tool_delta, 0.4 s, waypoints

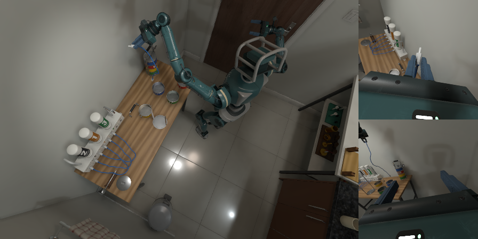R 611 991 1065, -97 7 23, 23 1 97, 110. L -211 777 672, -78 54 -32, -38 0 92, 14. Base. Camera 1375, 5 95 29, 100 -5 0

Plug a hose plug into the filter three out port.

R500500500 L500500500500500500486 B500500500
